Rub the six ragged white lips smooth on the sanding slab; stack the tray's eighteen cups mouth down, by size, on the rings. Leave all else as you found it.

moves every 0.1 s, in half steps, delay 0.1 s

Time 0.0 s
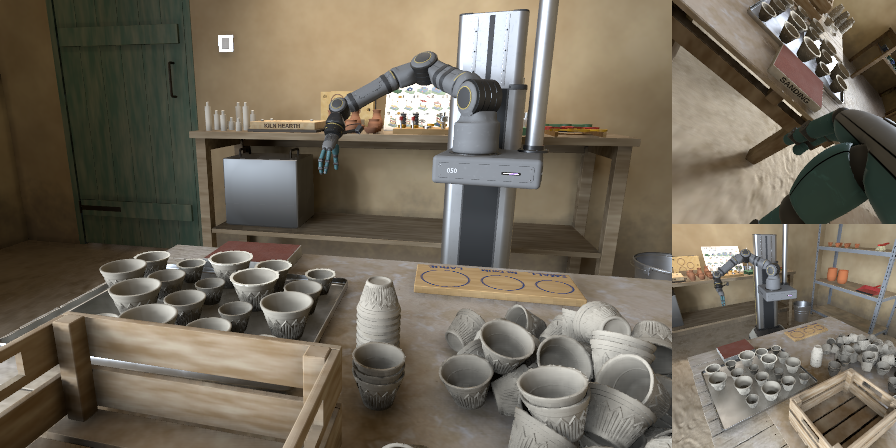C515 R495551629500600500461500408081t513490603i518589604m503590605e573471651

hold
R499496497
R502482492498506495500
R503458481493514488500
R506428465487526476500
R510398449483536467500e510448476
R517370430480544454500e514436467
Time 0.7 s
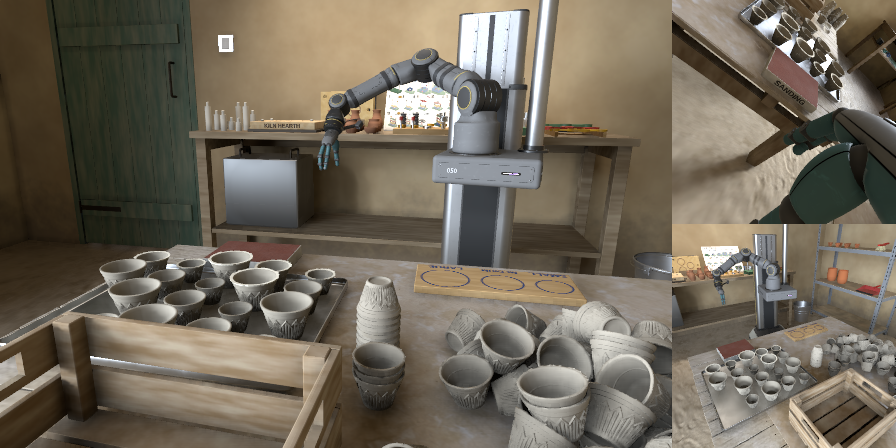C515 R496546627505600497455499410081t513490603i518589604m503590605e573468650

R526350410478550445500e519426458
R537338393478556436500e520416445
R549334379480558428500e526412435
R558338368483560420500e527416427
R567350364489558419500e530422421
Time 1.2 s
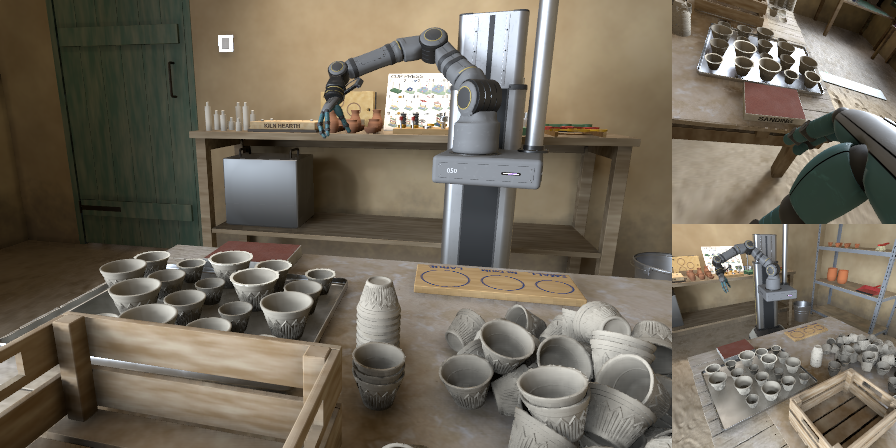C515 R502517609537590476429510430081t513490603i518589604m503590605e577452641

R572368364496556418500e531430419
R573390371500552422500e530440421
R568412384507546428500e527452427
R559434402509538437500e524464438
R547454423509530451500e518474451
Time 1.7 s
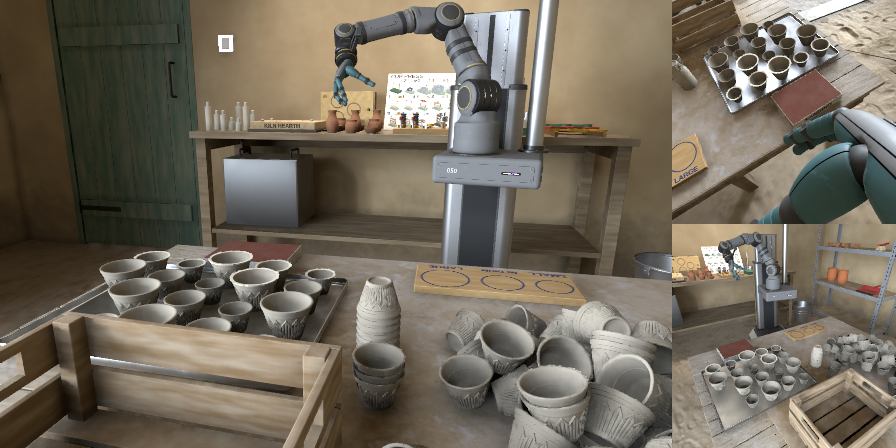C515 R517490582565561454424550459081t513490603i518589604m503590605e584438625

R533470447506522465500e512484466
R519484471
hold
hold
R499500497
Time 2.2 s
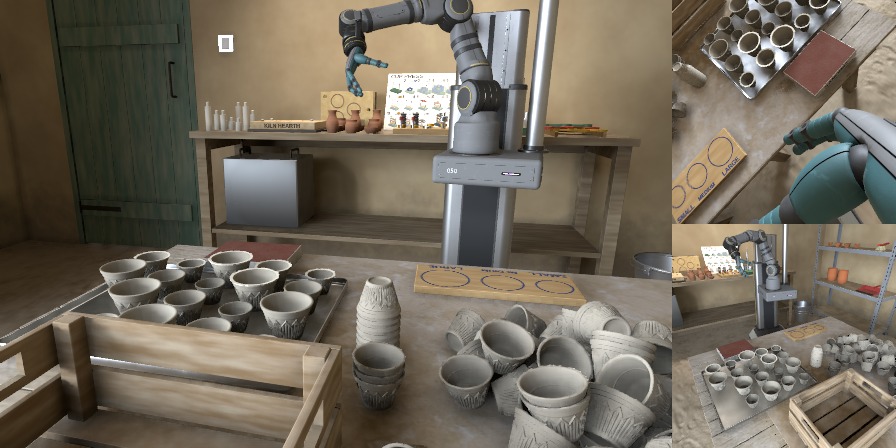C515 R524483571570547446433569472081t513490603i518589604m503590605e586435618

hold
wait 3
B501497501
B505490503
B509480506
B514470510
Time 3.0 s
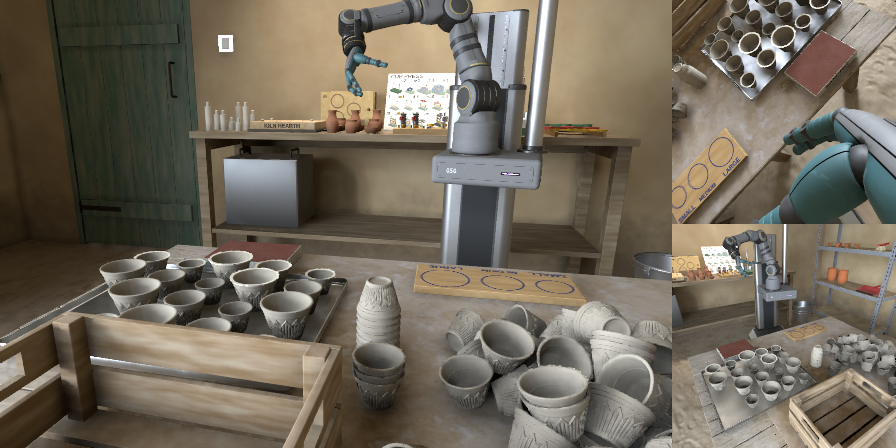C515 R523483571570547446433569472081t513490603i518589604m503590605e585435618

B518461513
B521453515
B524447517
B527441519
B529438520
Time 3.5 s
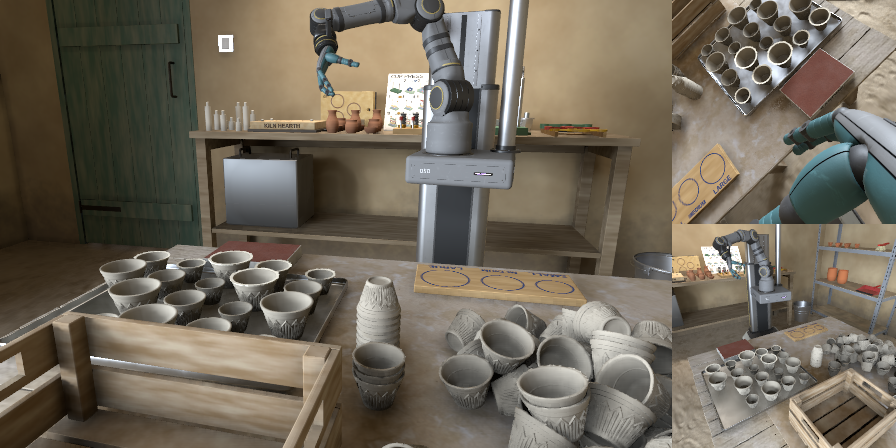C515 R502483566573547450434569469081t513490603i518589604m503590605e562435616

B530435521
B530435521
B530435521
B529438520
B527441519
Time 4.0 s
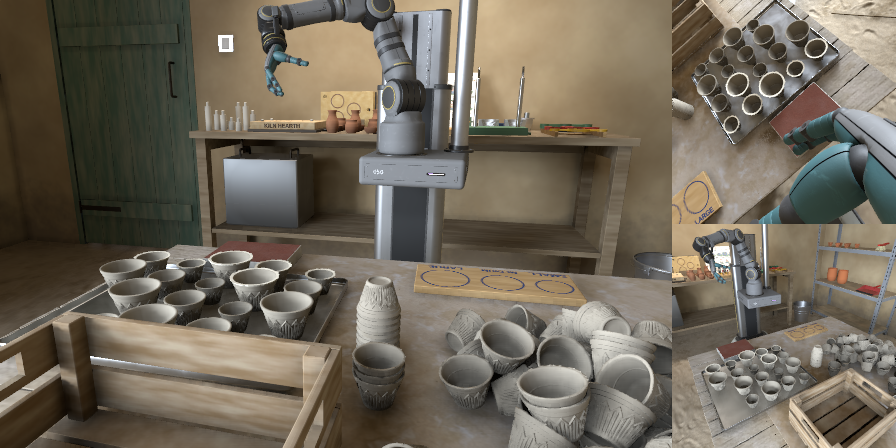C515 R469483557576547455437569464081t513490603i518589604m503590605e525435610

B524447517
B521453515
B518461513
B514470510
B510479507
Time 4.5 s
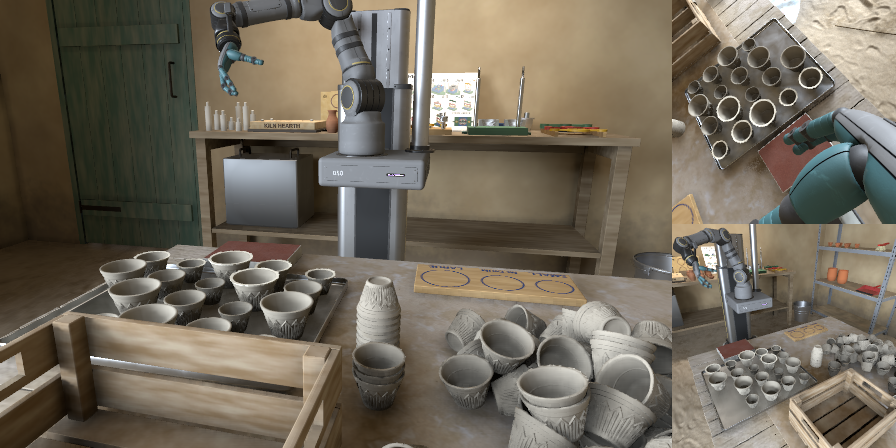C515 R444483547579547460439569460081t513490603i518589604m503590605e497435604

B505489503
hold
hold
hold
hold
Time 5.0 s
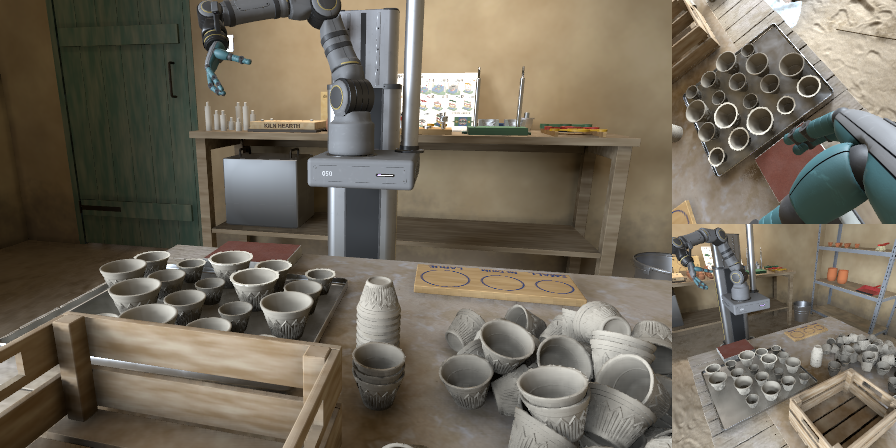C515 R439483545579547461439569460081t513490603i518589604m503590605e491435603

hold
R501504498
R501514498e500514500
R499530497e500530500
R498546499e500546500
R498560499e497554501
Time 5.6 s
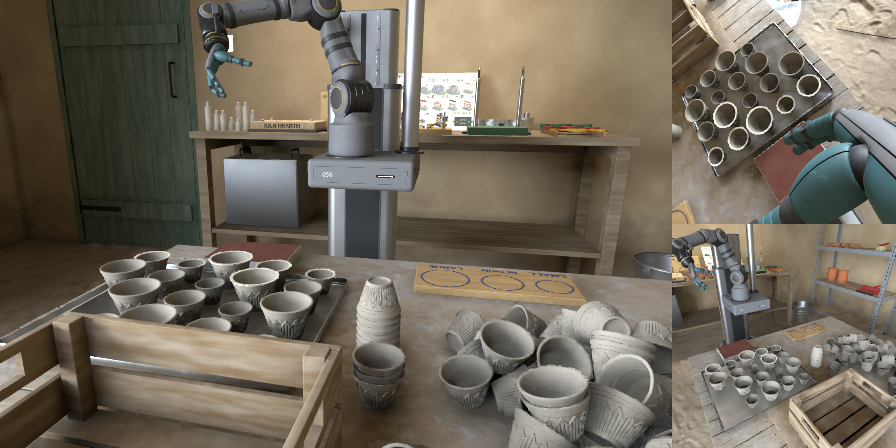C515 R439485545579547461439569460081t513490603i518589604m503590605e491436603

R500564500e499556502
R501562498e499556502
R501558498e500556500
R501556498e500556500
R499554497e500556500
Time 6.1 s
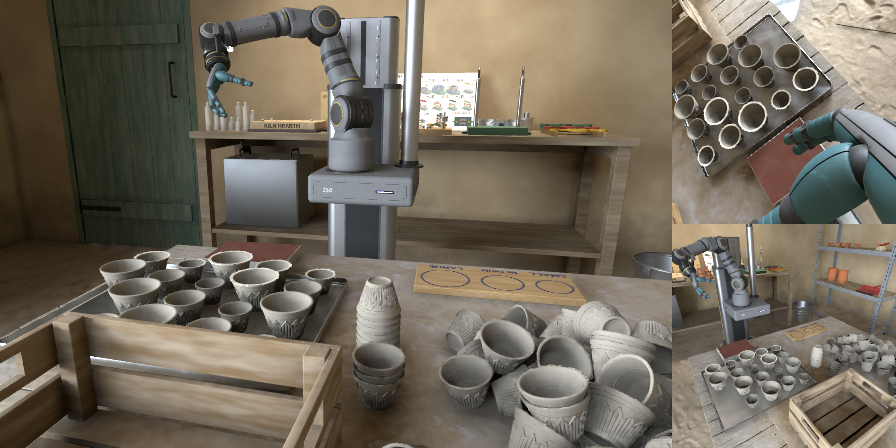C515 R439497545579547461439569460081t513490603i518589604m503590605e490447603

R499556497e500556500
R499554497e500556500
R500556500e500556500
R500554500e500556500
R500552500e501556498
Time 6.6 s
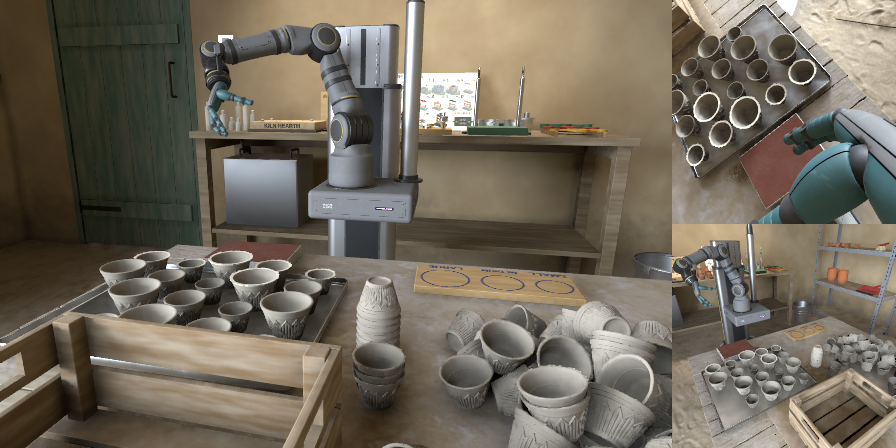C515 R439508545579547461439569460081t513490603i518589604m503590605e490459603

R501544498e504556497
R499530497e504540497
R499514497
hold
hold
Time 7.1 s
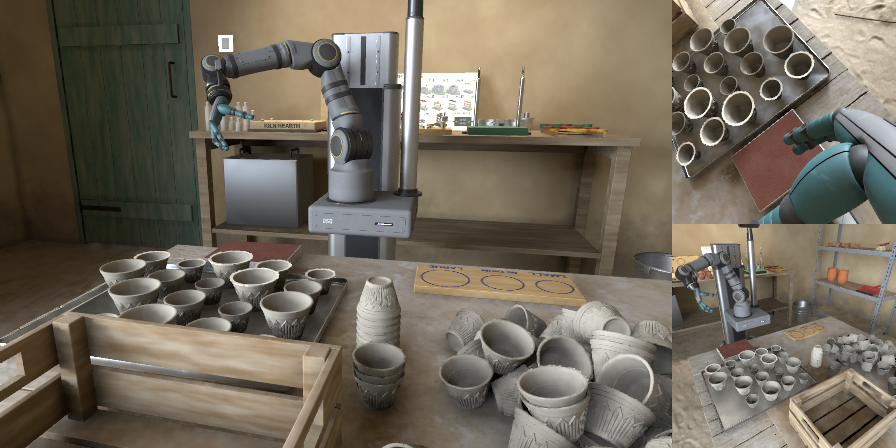C515 R439516545579547461439569460081t513490603i518589604m503590605e491468602

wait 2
R496506494501502503500
R491516482500506504500
R485528468501512507500
R478540454502516510500
R473550442500522513500e489504495
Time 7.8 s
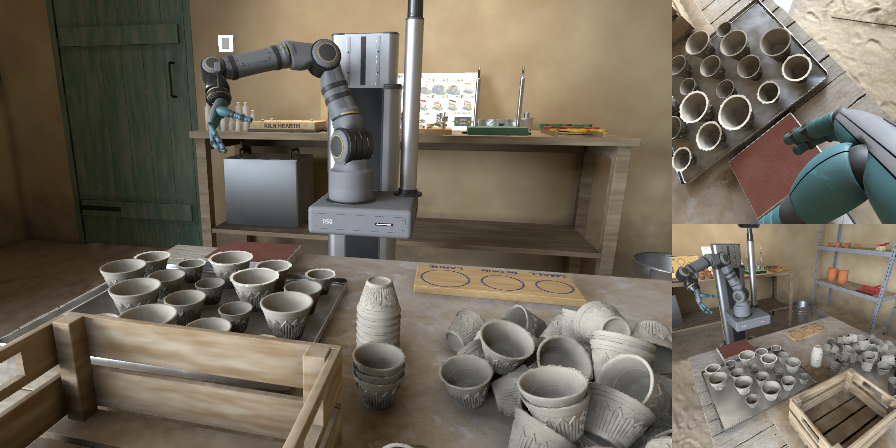C515 R438518543577548459437568461081t513490603i518589604m503590605e490468602

R467560430500526518500e486504493
R466568421498530521500e485504490
R464572411497534525500e485502486
R466574407495538529500e485502481
R469572404491540531500e484502479
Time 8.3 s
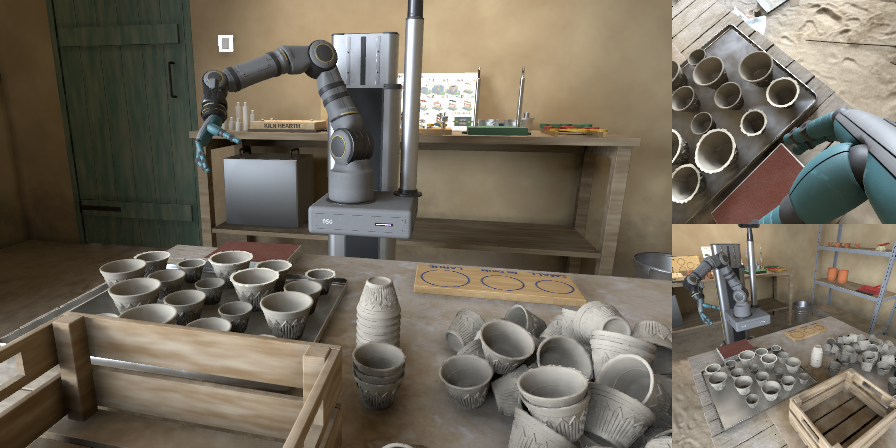C515 R431530529563556446424560473081t513490603i518589604m503590605e487469600

R475568405489542532500e483502476
R484560405483542534500e484502474
R493550410478542536500
R504540415472540538500
R517528424469536536500
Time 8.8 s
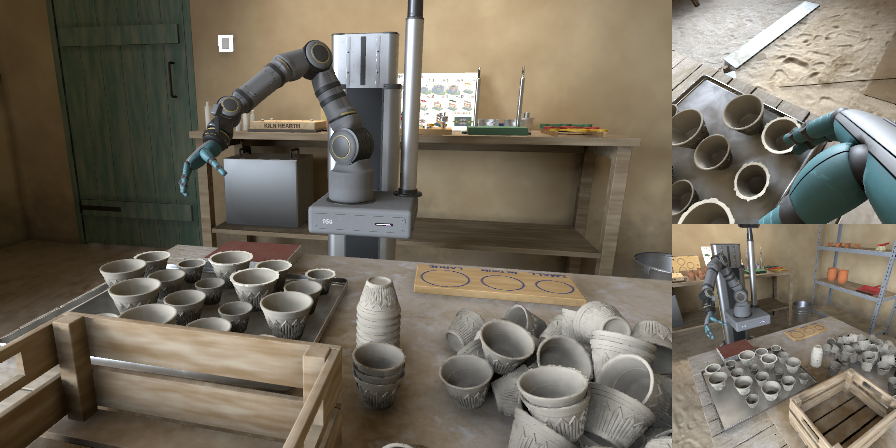C515 R425543509533561428409540492081t513490603i518589604m503590605e484470596

R530518430465534534500e479508465
R545512435463530531500
R556512441465528525500
R563518453470528521500
R567526468480528519500
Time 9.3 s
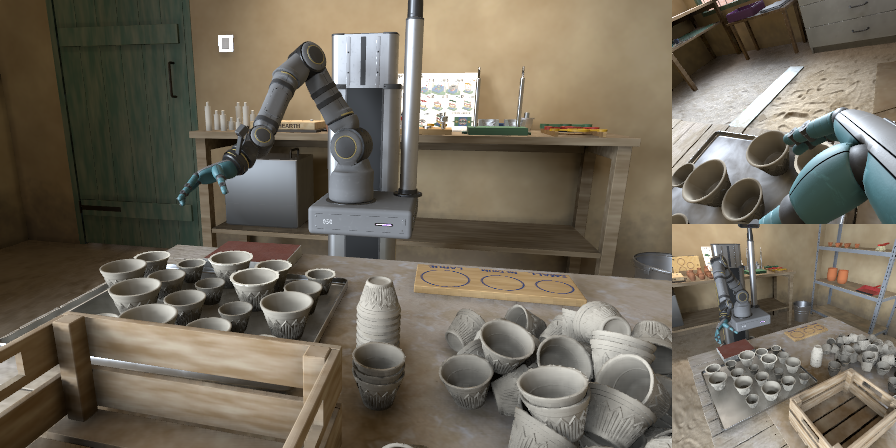C515 R430547494502546411402519507081t513490603i518589604m503590605e479471589

R567534486488528516500e461528443
R564538501497528514500e464530442
R560540510505526513500e469530445
R554538518509522513500
R547532519509516513500
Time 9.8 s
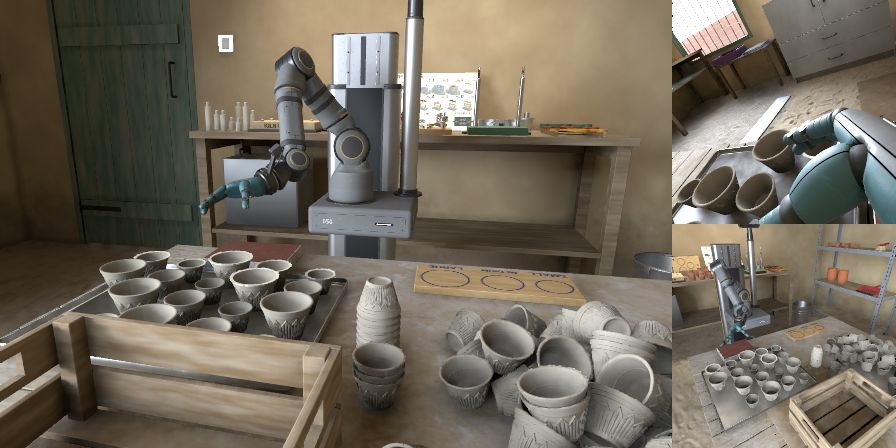C515 R443553491481537409403509524081t513490603i518589604m503590605e472477578

R537524520508512511500
R526516515507508508500
R515510510
R507504504504504502500
hold
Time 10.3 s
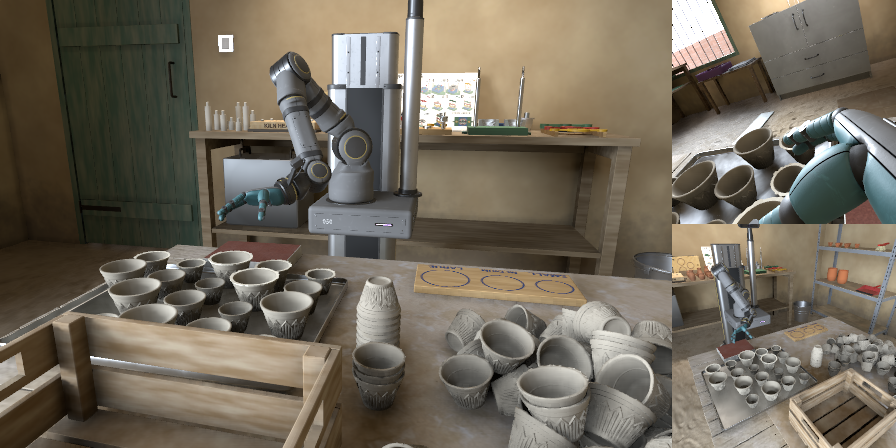C515 R450558495471540413405501532081t513490603i518589604m503590605e470480571

hold
hold
hold
R498532499t500501500i500499500
R498564499t500509503i500495502m500497501
R498586499t500502501i500499501m500498500e447576454
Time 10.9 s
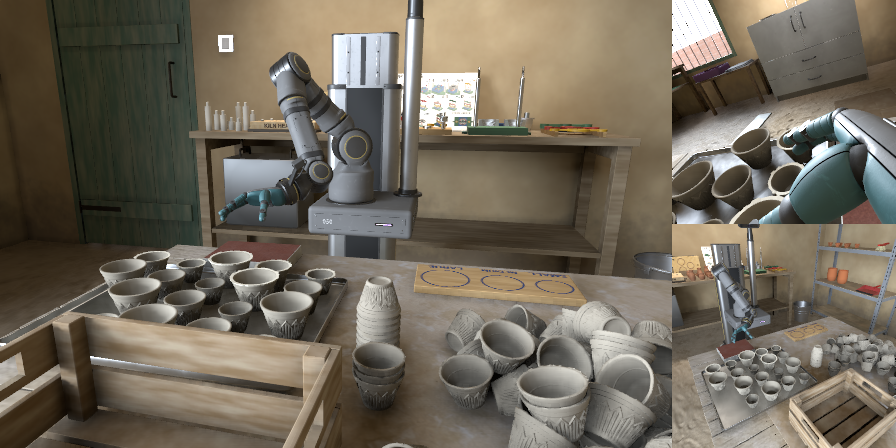C515 R450559495469541414406500534081t513490603i518589604m503590605e469481570

R500584500m500498500e452576456
R500560500
hold
Ri500501500
hold
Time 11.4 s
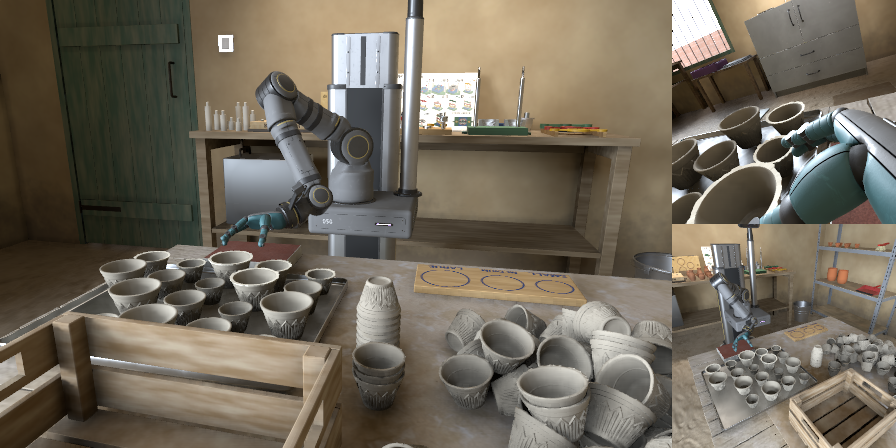C515 R450573495469541414406500534081t513492604i518586605m503587605e461493562

hold
R494524486
R490548471
R484564456
R483562449
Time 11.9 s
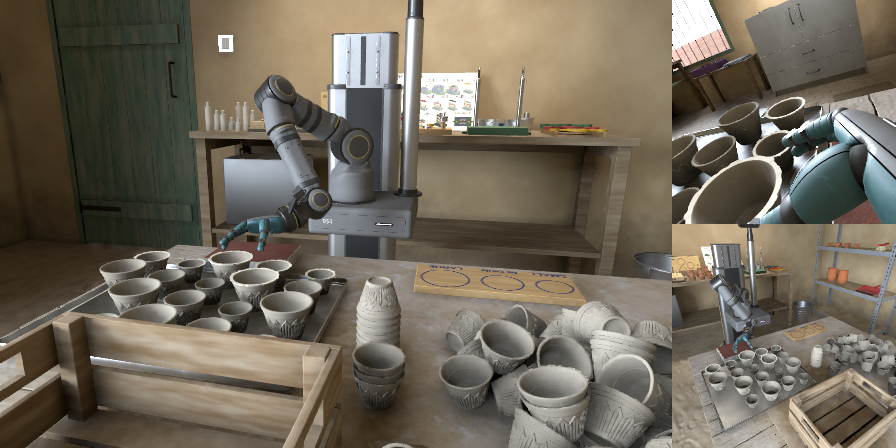C515 R449576493469541414406500534081t513492604i518587605m503587605e460496560

R482548451
R485536454
R490520471500498500500
R495510484
R498502495
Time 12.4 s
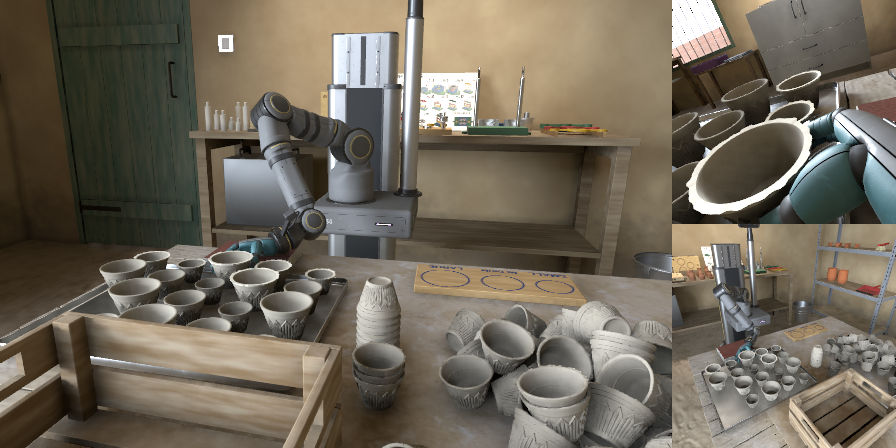C515 R446586484469541414406500534081t513492604i518587605m503587605e459506553

hold
hold
Rt500504500i500498500m500498499
Rt500506500i500495500m500496499
Rt500506500i500495500m500495500
Rt500505500i500495500m500494500
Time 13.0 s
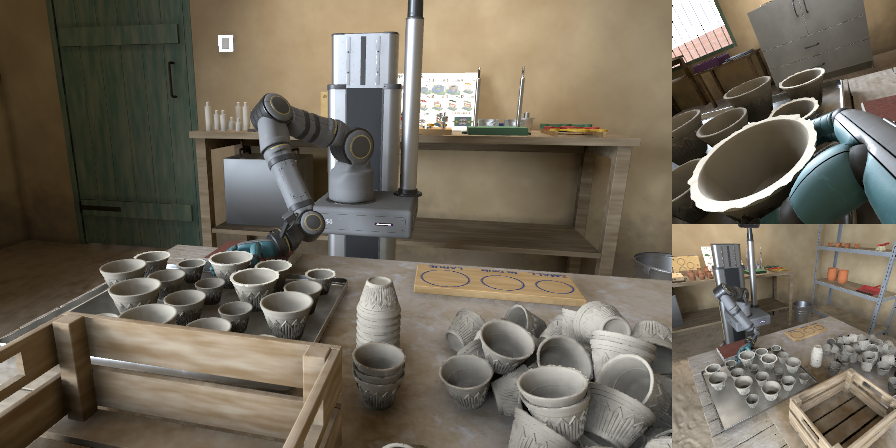C515 R446586483470541414406500533076t513496604i518584605m503585605e459506553

Rt500506500i500495500m500494500
Rt500506500i500495500m500495500
Rt500501500i500501500m500494500
Ri500501500m500495500
Rm500495500
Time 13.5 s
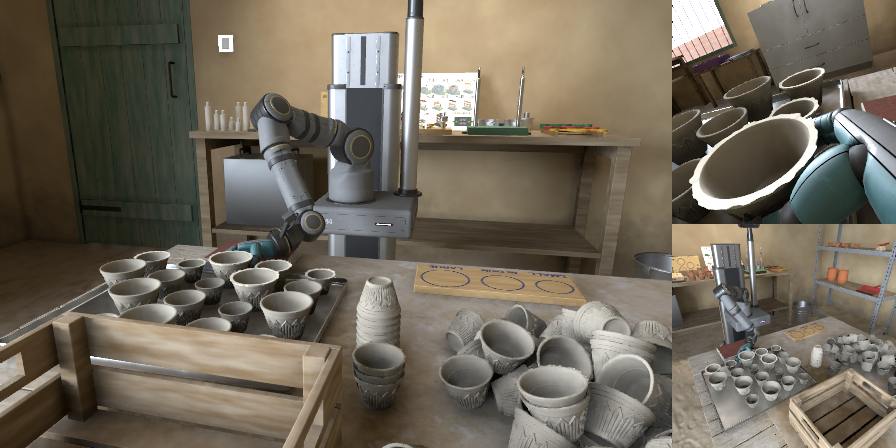C515 R446586483470541414406500533064t513501604i518579605m504577605e459506553

Rt500504500i500498500m500500501
Rt500510501i500494501m500499500
Rt501516500i500491501m500497500
R498496499503500499500t501516500i500490501m500495499
R498480499513500495500m500494500
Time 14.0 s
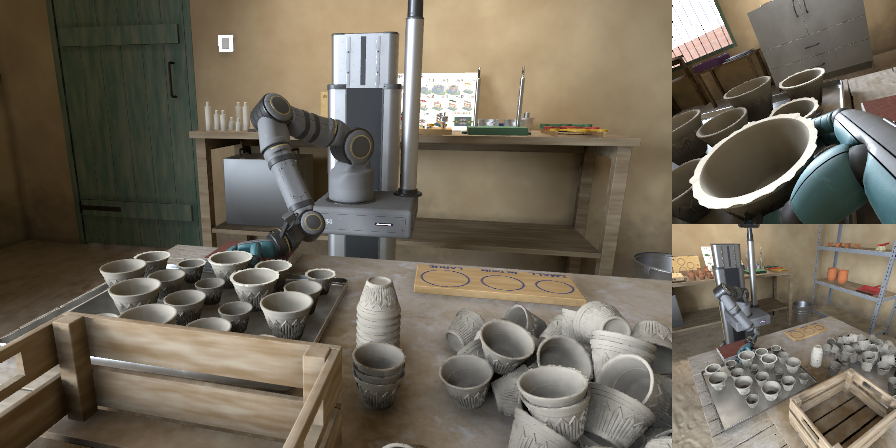C515 R446586483470541414406500533061t512503604i518579605m503575605e459506553

R497464501529498490500i500490501
R497458501555496483500e525416539
R497464501577492475500e535412537
R498474499590490471500e539426526
R499480497597488470500e533452505
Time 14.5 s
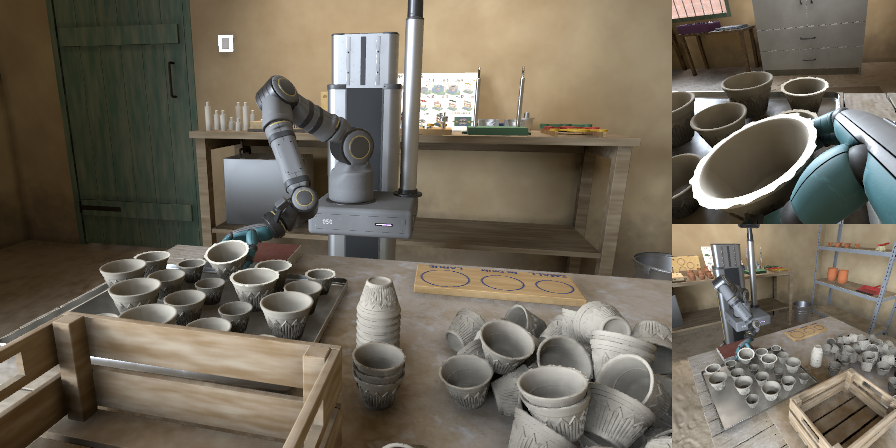C515 R445582484476568431405499531061t512503604i518578605m503574606e462495558

R501484494600488469500e522486482
R502490492600488469500e511518461
R503498495592490472500e504542446
R504506496581490475500
R504516497563492482500
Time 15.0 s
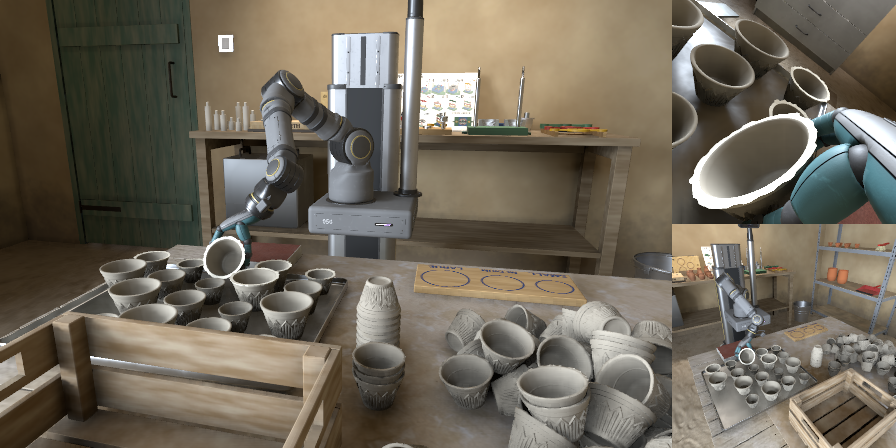C515 R445580485496599487403499524061t512503604i518578605m503574606e467492554

R503522499544494488500
R502520501
hold
hold
hold
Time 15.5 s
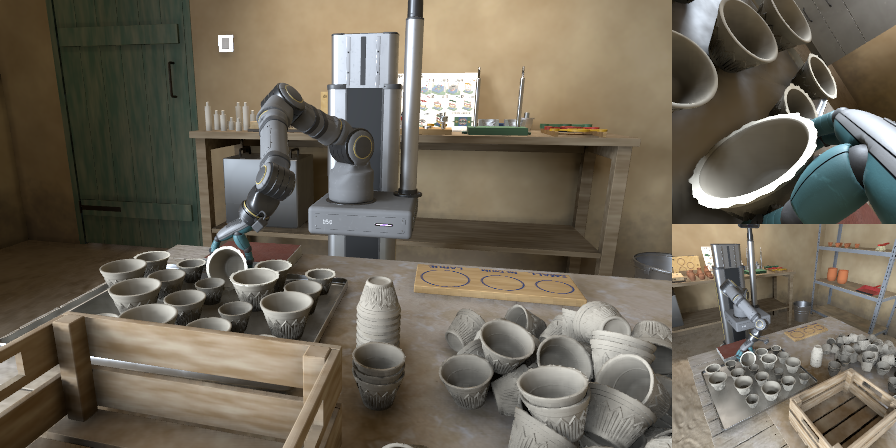C515 R446584485502599512402500521061t512503604i518578605m503574606e468500546

R498498499500500500500
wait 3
R500500500t501508500i500495500m500497499
Rt500501500i500499500m500499500
Rt500499500i500501500m500501500
R500498500496500500500t500499500i500502500m500502500
